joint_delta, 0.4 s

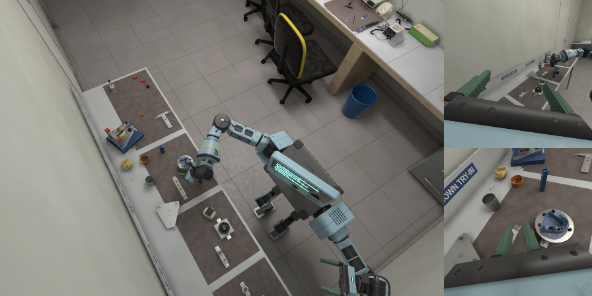R joints 142 58 -113 108 -128 93 103, 586 -444 959, 43 -61 -66, -81 -58 1, 24. L joints 33 73 64 118 -51 70 -26, 346 386 1273, 67 -73 -7, -71 -62 -33, 110. Torso joints 342. Base. Camera 779 183 2513, -28 -36 -89, -84 54 4

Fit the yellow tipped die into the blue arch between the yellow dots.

R445337530328564603624500 B500500500
